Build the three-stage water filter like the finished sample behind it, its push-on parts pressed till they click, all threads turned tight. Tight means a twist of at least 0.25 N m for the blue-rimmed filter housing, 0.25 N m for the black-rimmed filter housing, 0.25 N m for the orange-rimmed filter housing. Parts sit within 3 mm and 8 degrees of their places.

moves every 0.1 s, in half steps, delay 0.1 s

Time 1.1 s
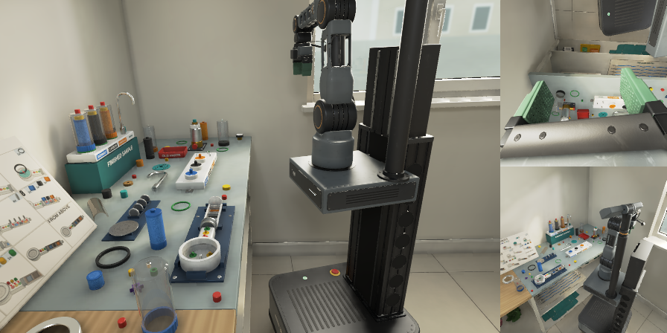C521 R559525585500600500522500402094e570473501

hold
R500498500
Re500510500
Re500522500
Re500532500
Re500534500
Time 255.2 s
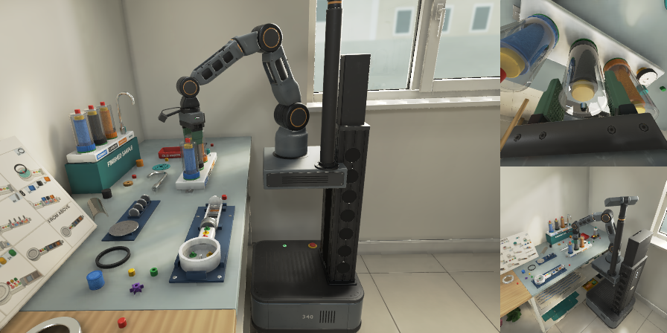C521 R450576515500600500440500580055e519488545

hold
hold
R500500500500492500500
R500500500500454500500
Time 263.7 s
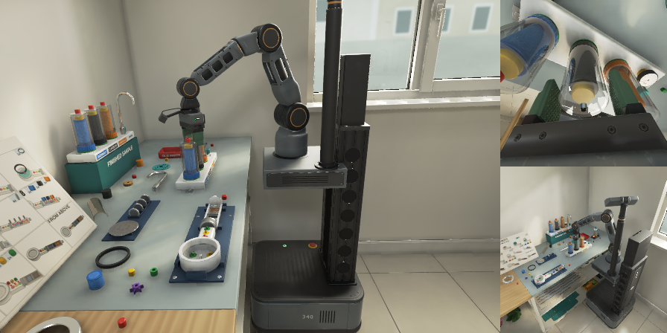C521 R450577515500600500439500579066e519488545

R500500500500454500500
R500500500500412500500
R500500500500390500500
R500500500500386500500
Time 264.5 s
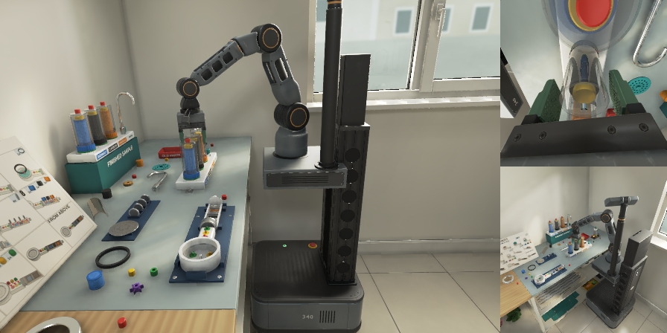C521 R450577514500600500405500469066e519488545

R500500500499384502500
R500500500499384502500
R500498500500384500500
R499498502502384501500
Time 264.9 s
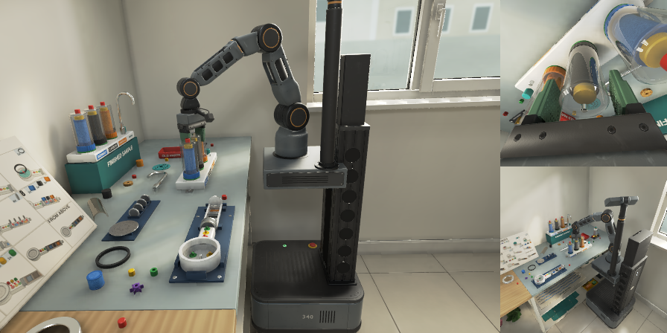C521 R450577514500600500459500409066e519488545

R500500500502384501500
R502500501500384500500
R500500500500384500500
R500500500500386500500
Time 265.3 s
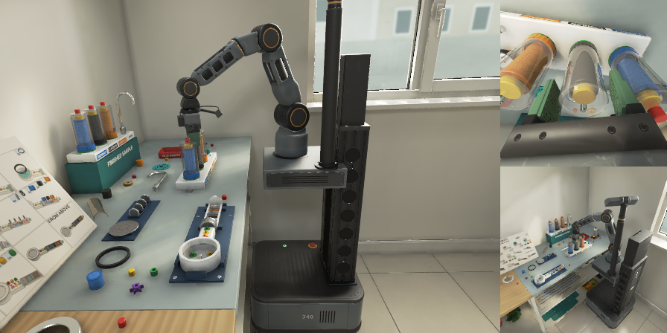C521 R450577515500600500540500408066e519488545

R500500500500384500500
R500500500500384500500
R499500502502384501500
R500500500502384501500
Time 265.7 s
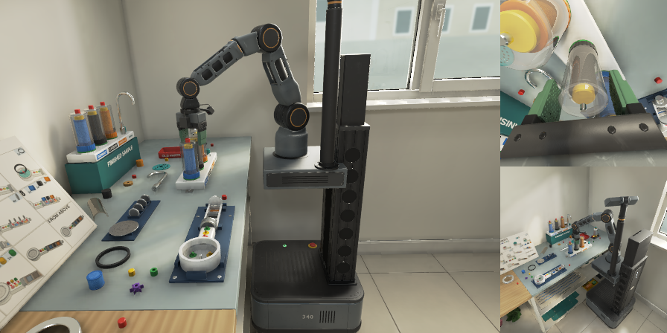C521 R450577515500600500594500467066e519488545

R500500500500384500500
R500500500500384500500
R500500500500386500500
R500500500500384500500
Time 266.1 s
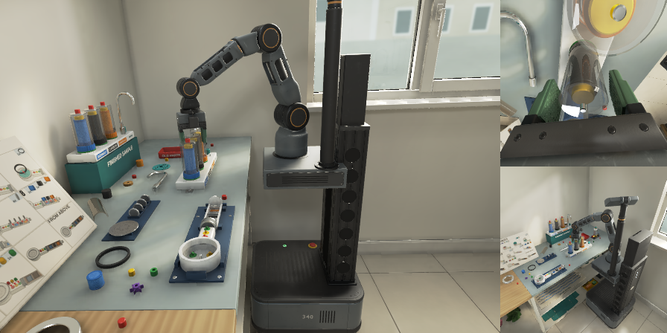C521 R450577515500600500588500547066e519488545

R500500500500384500500
R500500500500384500500
R500500500500384500500
R500500500500392500500
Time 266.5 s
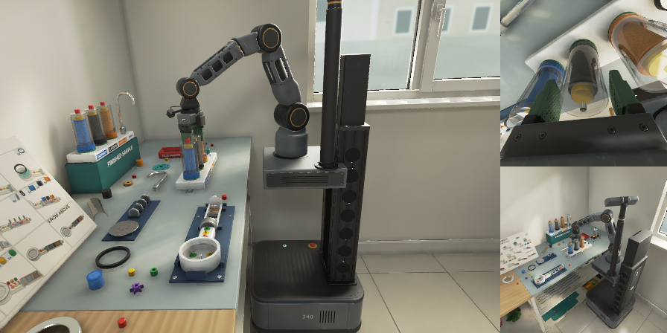C521 R450577514500600500525500597066e519488545

R500500500499432502500
R500500500499474502500
hold
R499500502500500500483
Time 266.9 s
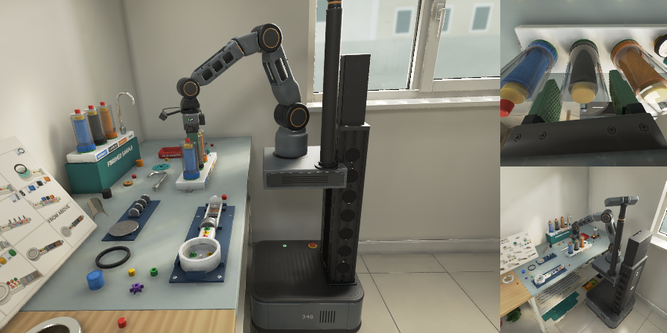C521 R450577514500600500484500599066e519488545

hold
hold
hold
hold
hold
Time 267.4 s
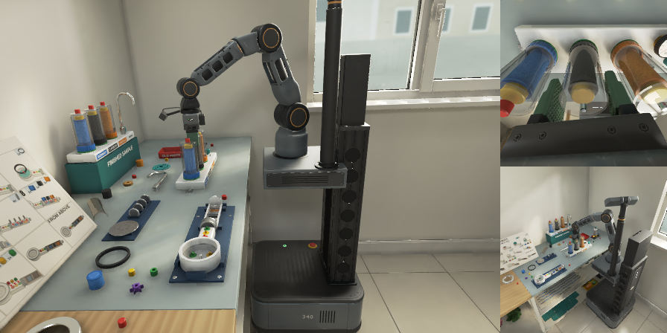C521 R450577514500600500484500599056e519488545

R500498500500500500493
hold
R500498500500500500504
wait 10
R500498500500544500500
R500498500500590500500
R500498500500612500500
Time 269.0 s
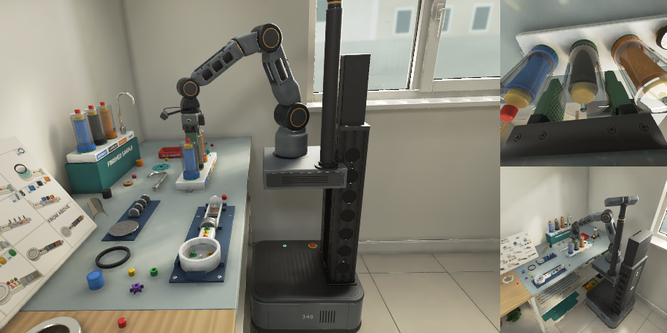C521 R450577514500600500504500600056e519488545

R500498500500612500500
R500498500500612500500
R502498501498614499500
R502498501498614499500
